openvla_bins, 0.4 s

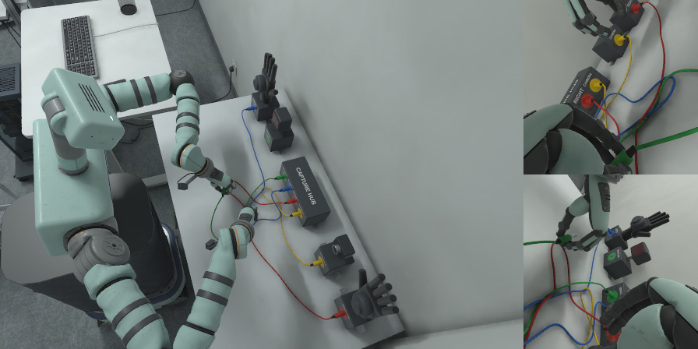R -31 148 989, 21 41 89, 15 -91 38, 23, tips 13 22 104, 18 57 105, 3 57 105. L -126 54 1107, 1 46 89, -98 -17 9, 8, tips 13 -28 104, 18 -49 105, 3 -49 105. Base. Camera 1872, 8 -50 -86

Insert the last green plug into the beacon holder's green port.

128 128 128 128 128 128 71 128 128 128 128 128 128 128 128 128 156 65 175 138 169 212 0 128 128 128 128 128 128 128 128 128 128 128 128
